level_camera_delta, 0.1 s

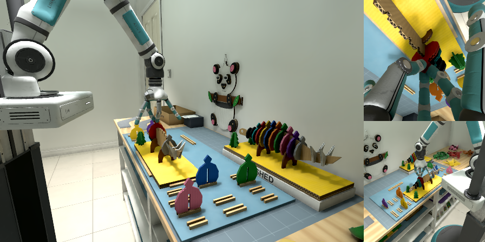R -118 191 876, -1 100 2, -40 -2 92, 2, tips 0 -8 146, 95 -31 143, 6 8 147, -6 8 147, -99 -32 140. Base. Camera 371, 0 22 97, 100 1 0

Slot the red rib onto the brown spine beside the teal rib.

R500507499500500500507t500522484i500500500m488482485r512482486l500500500
